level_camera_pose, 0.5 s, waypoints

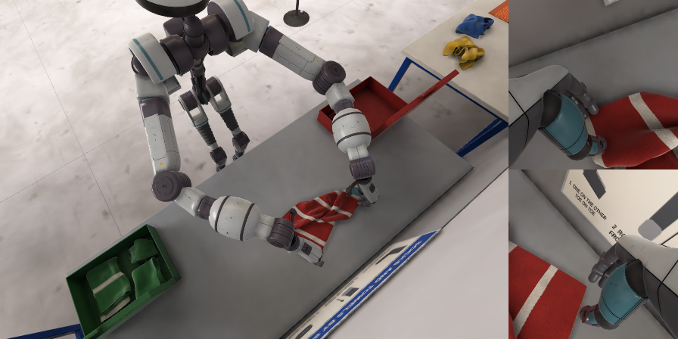R 142 1073 116, 0 100 0, 86 0 -51, 46, tips 22 25 153, 30 90 155, 6 91 155. L 407 1140 369, -21 97 12, -85 -24 48, 42, tips 22 -26 153, 30 -87 154, 6 -89 154. Base. Camera 1988, -6 90 42, 100 7 0
R536768279500600500586500449046t500500500i500500500m500500500 L602785342479597512415476548042t500500500i500500500m500500500 B500500500

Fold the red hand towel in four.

R536768279500600501586500449046t500499500 L610787337479597512415476547049i500492501m500495501
